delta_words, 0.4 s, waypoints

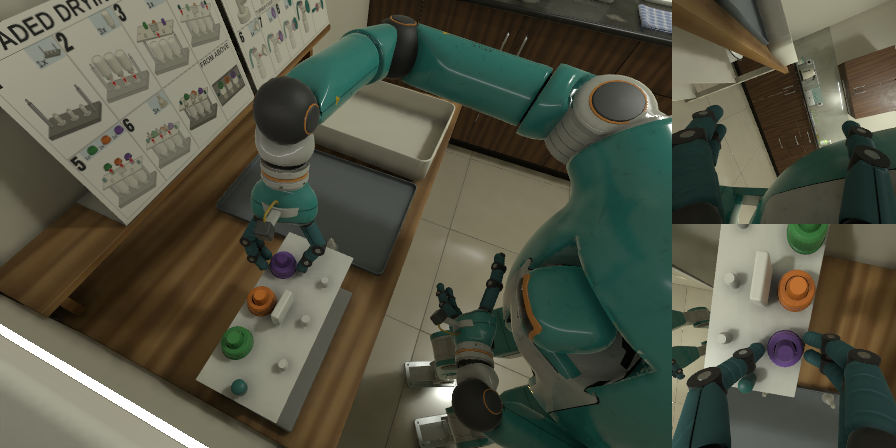R -63 453 242, -7 96 -29, -98 -2 18, 43, tips 0 -30 146, 12 29 147, -12 30 147. L 291 585 281, 23 12 97, 40 -92 2, 126, tips 0 75 145, 12 -74 147, -12 -74 147. Base. Camera 630, 3 82 57, 100 -4 0

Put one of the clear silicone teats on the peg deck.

R left 2 up 16 away 6 close 2t500503500i500498500m500497500 B500500500
